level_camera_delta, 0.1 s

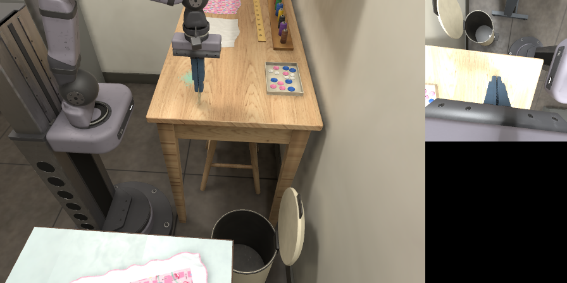R -46 550 735, 0 100 1, -99 0 11, 2. Camera 1382, -1 74 68, 100 1 0

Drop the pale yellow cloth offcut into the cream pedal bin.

R500485500500500500503
